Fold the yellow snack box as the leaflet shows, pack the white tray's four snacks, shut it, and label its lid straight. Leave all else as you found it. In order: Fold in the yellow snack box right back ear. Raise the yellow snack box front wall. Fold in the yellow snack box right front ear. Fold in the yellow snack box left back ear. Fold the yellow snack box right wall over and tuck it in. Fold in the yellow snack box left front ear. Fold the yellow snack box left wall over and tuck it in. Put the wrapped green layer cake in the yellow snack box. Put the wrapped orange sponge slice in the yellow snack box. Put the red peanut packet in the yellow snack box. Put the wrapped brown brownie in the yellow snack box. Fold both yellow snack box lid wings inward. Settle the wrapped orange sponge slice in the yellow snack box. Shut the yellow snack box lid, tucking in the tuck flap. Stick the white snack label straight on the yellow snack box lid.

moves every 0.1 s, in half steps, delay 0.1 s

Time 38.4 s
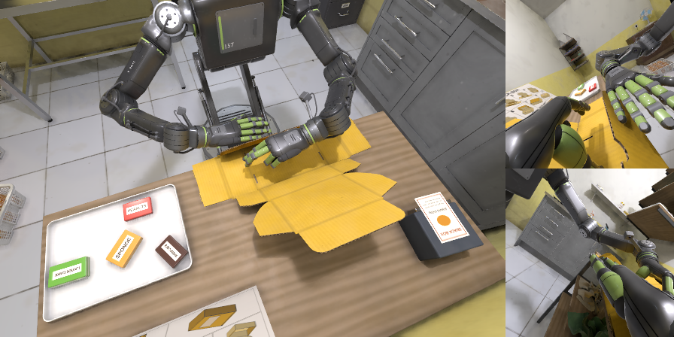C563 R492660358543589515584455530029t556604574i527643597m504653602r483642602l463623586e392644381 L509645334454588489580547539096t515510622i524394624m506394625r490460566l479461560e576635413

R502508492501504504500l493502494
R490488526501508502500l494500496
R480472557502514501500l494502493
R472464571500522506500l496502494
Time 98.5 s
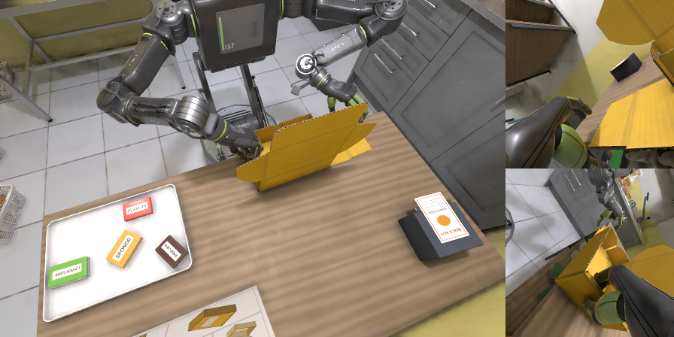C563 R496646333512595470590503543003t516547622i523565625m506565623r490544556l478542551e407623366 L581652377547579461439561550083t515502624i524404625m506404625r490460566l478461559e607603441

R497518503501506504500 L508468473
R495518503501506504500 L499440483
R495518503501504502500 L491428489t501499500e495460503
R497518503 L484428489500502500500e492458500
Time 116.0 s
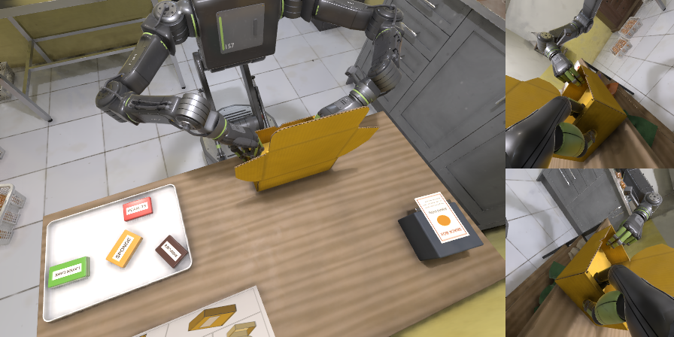C563 R496646334510595469593502537003t516547622i523565625m506565623r490544556l478542551e406623366 L554644353490593464595520525004t516452621i524434625m506433623r490457555l478458551e608611443

L490514497512492472500e486460477
L492516498511494474500t504470482m500511496
L495518496509496482500
hold
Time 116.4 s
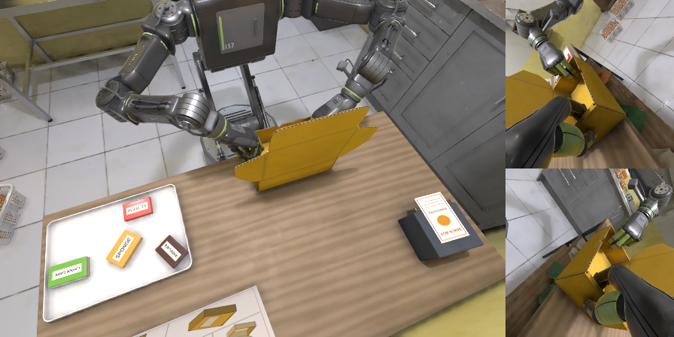C563 R496646334510595469593502537003t516547622i523565625m506565623r490544556l478542551e406623366 L554644353510595470595500532004t516453622i525435625m506435623r490457555l478458551e605602438

Lt504468480m500508498
hold
Rt504528484i498483495m500491497 Lt504471483i497515495m500507498
R496524499t503523488i498486496m500494498 Lt503476487i497512496m500504499
R496526499t502520490i499488496m500495498 L499520498t502479489i498510497m500502500
R496528499t502517492i499489497m500497499 L499522498t502482491i499509498m500501501
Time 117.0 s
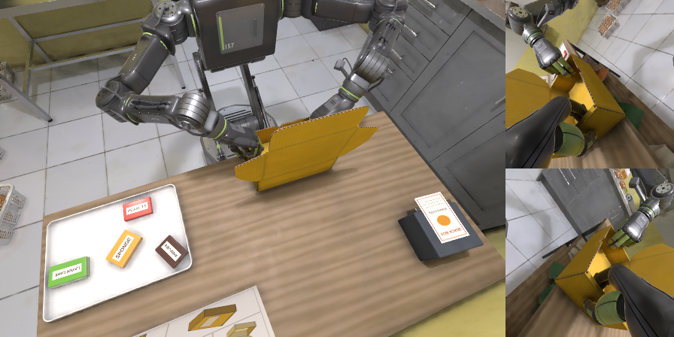C563 R496646334511594469593502537004t516546622i523565625m506565623r490544556l478542551e406623366 L553644353512595471595498532004t516454622i523435624m506434623r490457556l478458551e605602438

R494530498t502515493i499490497 L499524498t502483492i499508498m500500501
R494532498t502514494i499491498m500498500 Lt502485493i499507499
R496532499502500507500t502513494 L499526498t502487494i499509498m500503498
R496534499t502512495i500492498m500499500 L501528498t501488495
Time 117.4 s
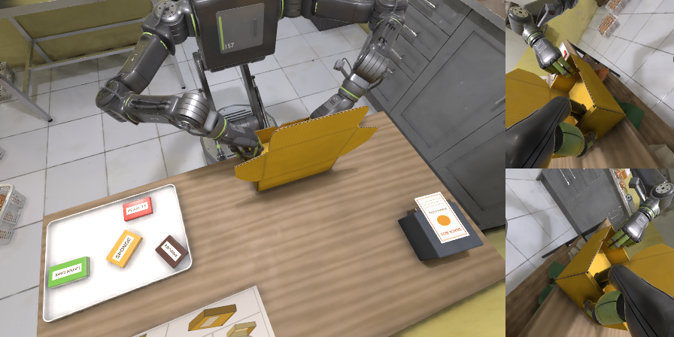C563 R496646334511594469593502537004t515546622i523566625m506566623r490544556l478542551e406623366 L553644353512595470595498532005t516454622i523435625m506434624r490457556l478458551e605602438

R496536499 L501530498i499508498m500502499
hold
Rt502511495 Lt501488495
Li499507498
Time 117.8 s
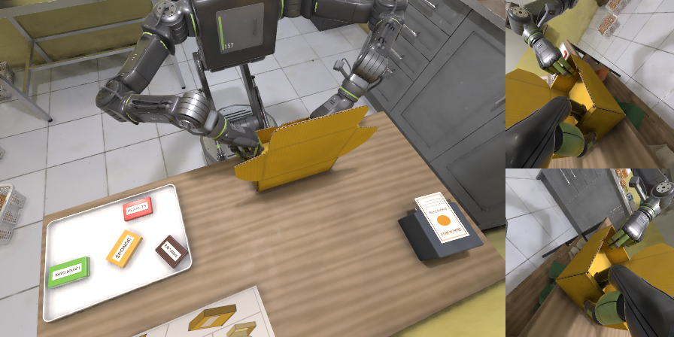C563 R496646334510594468593502537005t515546622i523566625m506566623r490544556l478542551e406623366 L553644353512595470595499532005t515455622i524436625m507434623r490457555l478458551e605602438

hold
R496532499t502511496 L501526498
R496516499501500502500 L501512498502500499500
R496502499499500502500 L499498498500500500500
R496498486 L496496484
R493500467 L492496469
